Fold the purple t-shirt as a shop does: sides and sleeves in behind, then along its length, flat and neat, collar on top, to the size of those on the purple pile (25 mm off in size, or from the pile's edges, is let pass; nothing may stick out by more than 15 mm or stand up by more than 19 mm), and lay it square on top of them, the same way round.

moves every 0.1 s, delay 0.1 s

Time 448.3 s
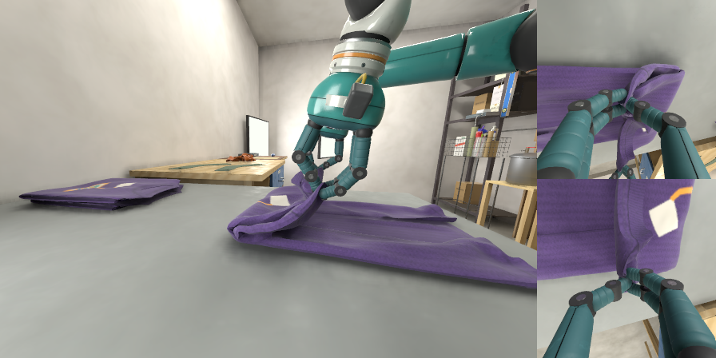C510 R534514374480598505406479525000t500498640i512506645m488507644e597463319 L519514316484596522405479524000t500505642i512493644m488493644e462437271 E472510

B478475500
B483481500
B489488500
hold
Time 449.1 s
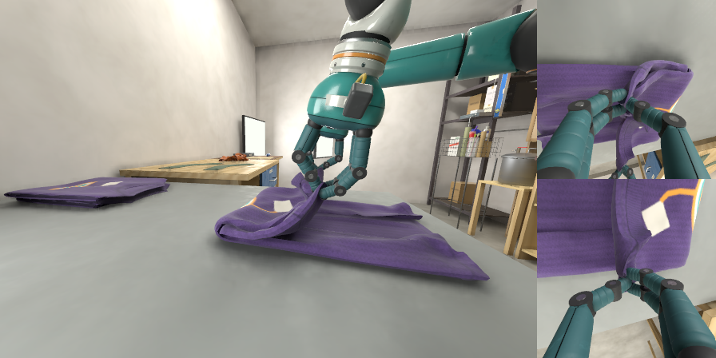C510 R534514373480598505405479525000t500498640i512506645m488507644e599463318 L519514316485596522405479524000t500505642i512493644m488493644e465437270 E472510

hold
hold
hold
hold
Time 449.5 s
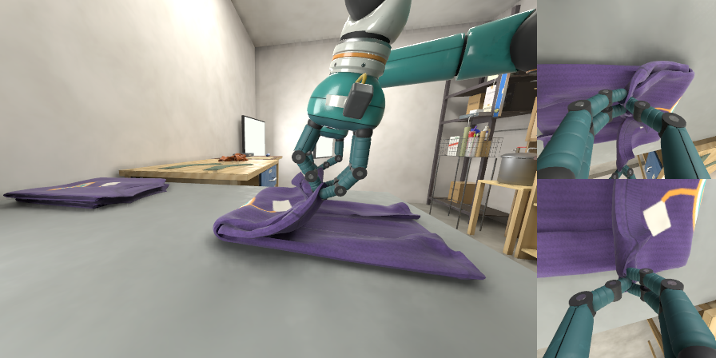C510 R534514373480598505405479525000t500498640i512506645m488507644e599463318 L519514316484596522405479524000t500505642i512493644m488493644e465437270 E472510

hold
hold
hold
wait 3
R501500500500500502500 L501500500501500501500
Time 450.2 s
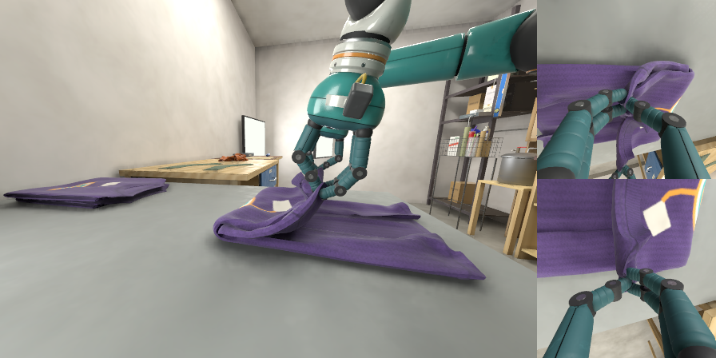C510 R534514373480598505405479525000t500498640i512506645m488507644e599463318 L519514316484596522405479524000t500505642i512493644m488493644e465437270 E472510

R502501499501500504500 L502501499501500503500
R505501498502499507500 L504501498502499505500
R507502498502498509500 L506502498503498506500
R508503498502498512500 L507502498504498508500
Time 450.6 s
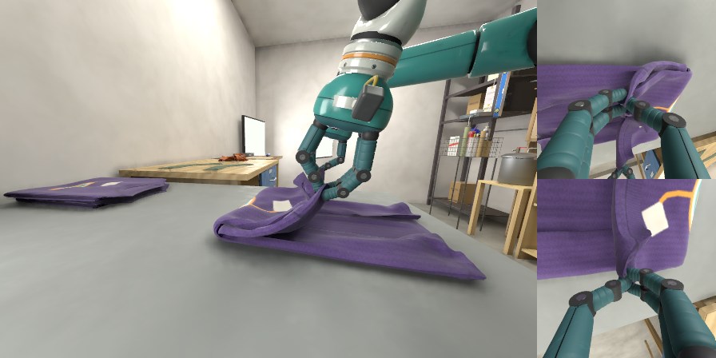C510 R536515373471595507407470523000t500498640i512506645m488507644e604461314 L520515316478595524406473522000t500505642i512493644m488493644e470437269 E472510

R508503497503499513500 L508503497504499509500
R509502497503499513500 L508502497504499509500t500476485
R508502497503498513500 L508502498505499509500
R508503498503498513500 L507503498505498509500
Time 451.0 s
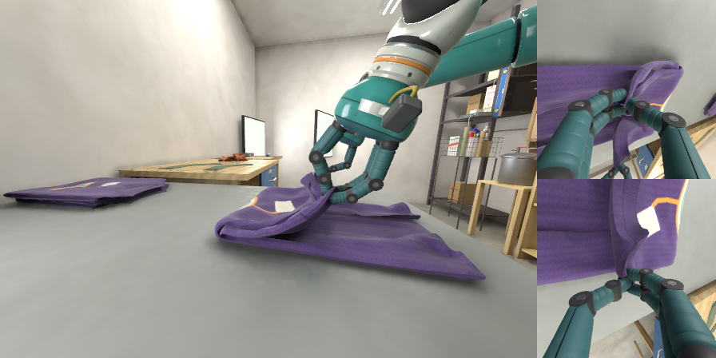C510 R539516372455589509413454520000t500498640i512506645m488507644e609458308 L523516315467590529410461519000t500505642i512493644m488493644e478439267 E472510

R508504498503498513500 L507503498504498509500i500521489e523513494
R508503497503499512500 L507503498504499508500t500476484e520515496
R507502498503499511500 L507503498504499507500e517513495
R506502499502499508500 L505501498503499506500e514510495
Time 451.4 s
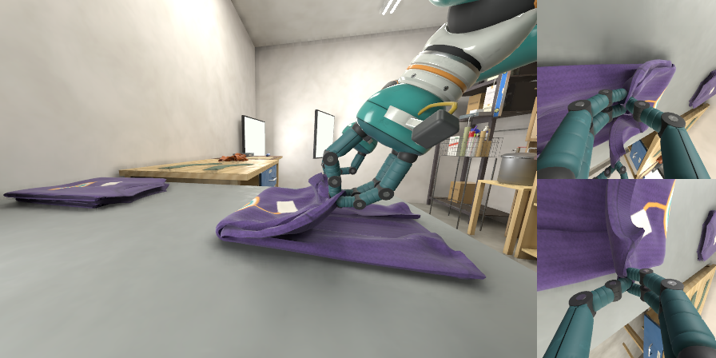C510 R542517371438578512424437515000t500498640i512506645m488507644e614452301 L526517314454582534416448513000t500505642i512493644m488493644e489445264 E472510

R504501500501500505500 L503501499
R501501500500500503500 L501501499501500502500
R500500500
L500500500500500500500
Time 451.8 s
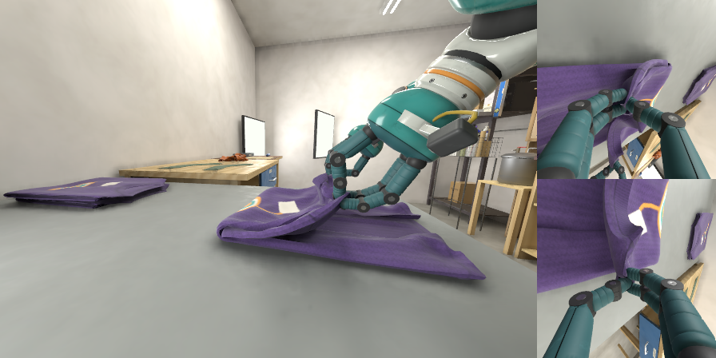C510 R543517371434574513427433515000t500498640i512506645m488507644e615452301 L526517314451580535418444512000t500505642i512493644m488493644e492446263 E472510

hold
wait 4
R501500499 L501500499
R503500498500500499500 L503500499500500499500
R507500498500500498500 L506500498500500497500
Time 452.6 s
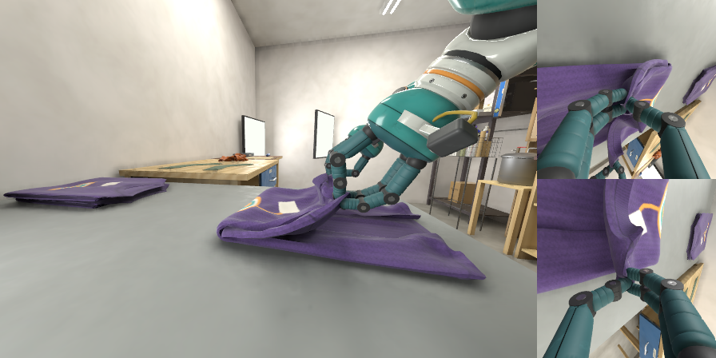C510 R543517371434574513427433515000t500498640i512506645m488507644e615452300 L527517314451580534417445512000t500505642i512493644m488493644e491446263 E472510

R510500497500500498500 L509500498499501496500
R513501496499500497500 L512500497499501494500
R515501495499500496500 L514501496498501493500
R518502495499500495500 L516502496498501492500
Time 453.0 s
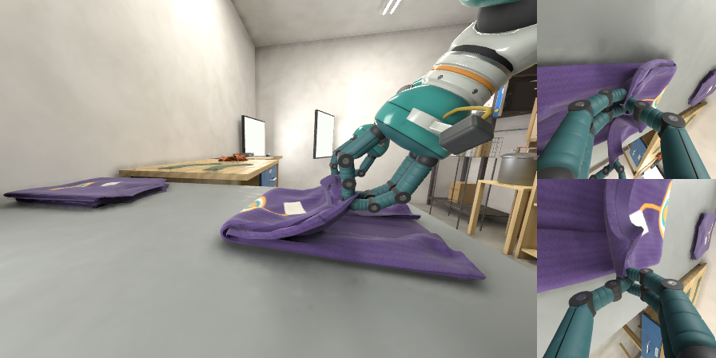C510 R547517369437577512424436515000t500498640i512506645m488507644e615449298 L531517313458584534414451514000t500505642i512493644m488493644e491446263 E472510

R519502494499499495500 L517503496498501491500
R520503494499499495500 L518503495498501491500
R520503495499500495500 L518503495499501491500
R519504494499500495500 L518504495499501491500
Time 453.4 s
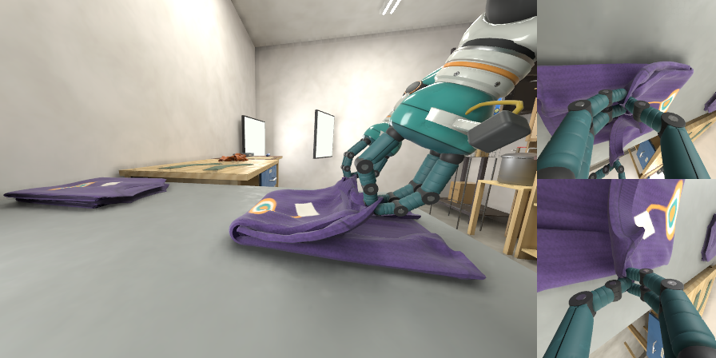C510 R556518367443582511420442515000t500498640i512506645m488507644e616445295 L539518311469590532409463516000t500505642i512493645m488493644e491447263 E472510

R518504494499500495500 L517505495498501491500
R517505494499500494500 L517505495498501491500
R517505495499500494500 L517505495498501491500
R517506495499499494500 L516506496498501491500
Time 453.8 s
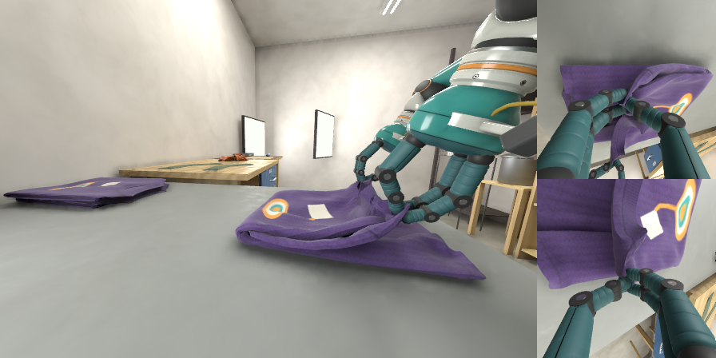C510 R564520364450586510416449516000t500498640i512506645m488507644e616442293 L547521308482594530405476518000t500505642i512493645m488493644e490448264 E472510

R517507495498499493500 L517508496498500492500m500521489
R516509495498500493500 L517510495498500492500
R516509495499500494500 L517510495498500492500
R515509495499499494500 L515510496499500492500
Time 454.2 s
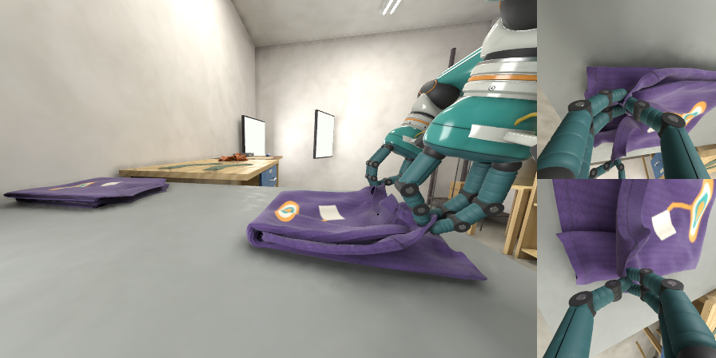C510 R571524362458591508411458517000t500498640i512506645m488507644e616441292 L554524306493596527403488519000t500505642i512493645m488493644e490451265 E472510

R513508496499499495500 L513510496499500493500
R510508497499500496500 L511509496499500494500
R508507497500500496500 L509507497499500495500
R505504498 L506505498499500497500
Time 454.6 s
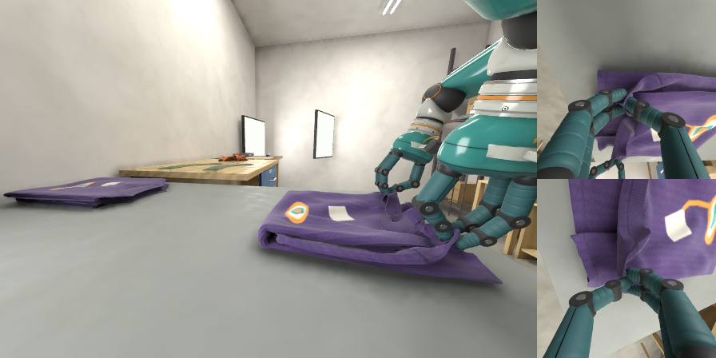C510 R576528361465593506408464517000t500498640i512506645m488507644e616441292 L560528305503597526402497519000t500505642i512493645m488493644e490454265 E472510

R503502499500500498500 L503503499499500498500
hold
hold
hold
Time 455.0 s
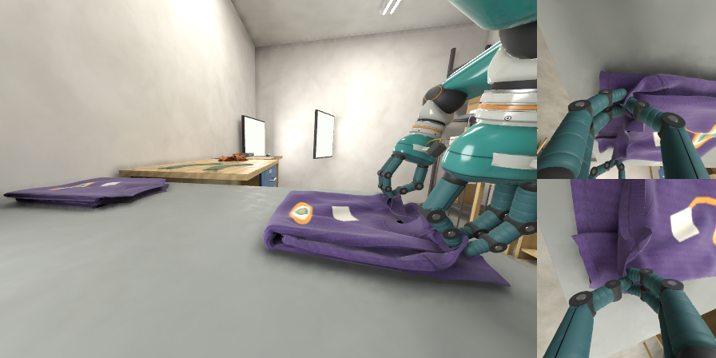C510 R577528360467594506407466517000t500498640i512506645m488507644e616441292 L561529305505597525402500519000t500505642i512493645m488493644e490454266 E472510

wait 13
R501501500499499499500 L501501500
R501502500499500497500 L502502500500500499500
R501504500499500494500 L502503500500500498500
R502505500499500491500 L502504500500501498500
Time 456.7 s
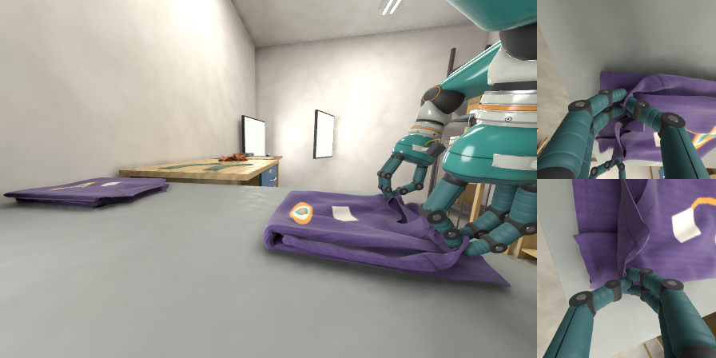C510 R578529360470595505406469517000t500498640i512506645m488507644e616442293 L561530305506597525402501519000t500505642i512493645m488493644e490455266 E472510

R502505500498500490500 L502505500500501498500
R502505500498500490500 L503506500499500497500
R502505499498500490500 L503505500499500497500
R502505499499500491500 L503504500
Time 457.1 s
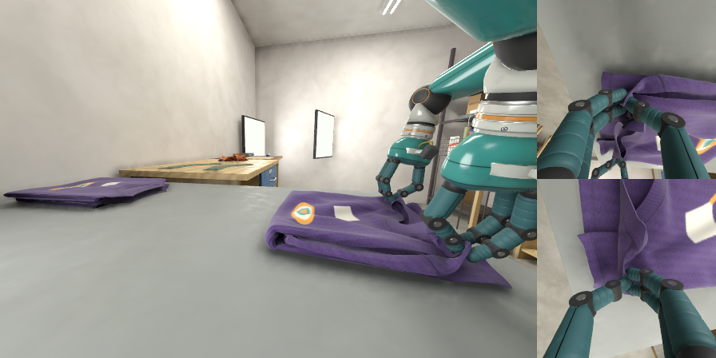C510 R579531360484599503403484517000t500498640i512506645m488507644e615445296 L562532305509597524402505519000t500505642i512493645m488493644e489456267 E472510

R501504500499500493500 L502504500500500498500
R501503500499500495500t500520487 L502503499
R501502500t500513493i500486493m500486494 L502501500t500483490i500515492m500514493
R503501499t500498501i500499499m500498499 L503500499t500499499i500502499m500502499
